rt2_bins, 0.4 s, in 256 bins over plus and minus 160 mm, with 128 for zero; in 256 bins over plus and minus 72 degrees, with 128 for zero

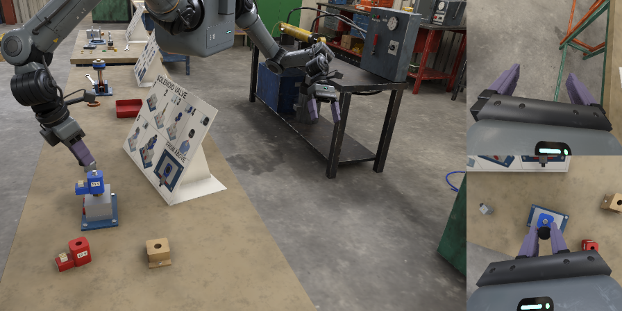R 29 -643 176, 14 37 -92, 93 -37 0, 27. L 487 79 129, 39 -57 -73, -68 -71 19, 94. Base. Camera 688 -1261 619, -34 82 -45, 91 41 5

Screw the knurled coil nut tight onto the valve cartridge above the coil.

0 134 140 117 128 127 136 255 128 128 128 128 128 128 0 128 128 128
